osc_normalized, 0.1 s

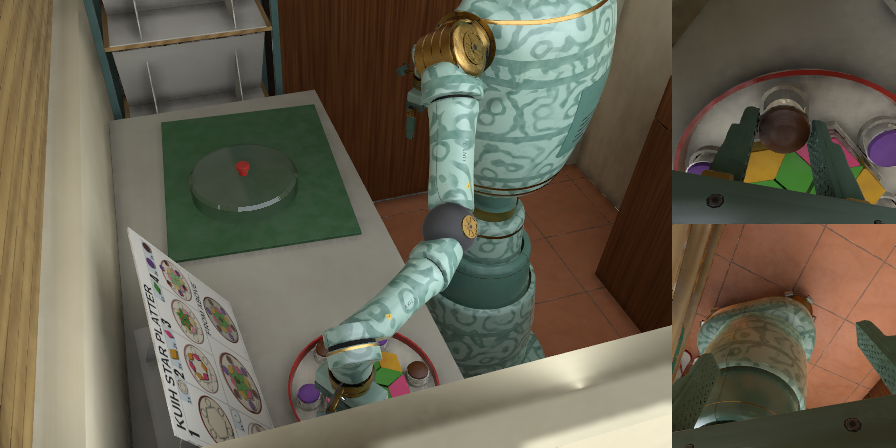R 293 -175 -7, 0 1 -100, 0 -100 -1, 110. L -68 744 50, 0 0 -100, 99 -11 0, 40. Base. Camera -380 1249 1034, 41 -61 -67, -83 -56 0

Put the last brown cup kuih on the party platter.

[0.000, 0.000, 0.000, 0.000, 0.000, 0.000, -1.00, -0.001, -0.001, -0.034, 0.000, 0.000, 0.000, 0.36, 0.000, 0.000, 0.000]
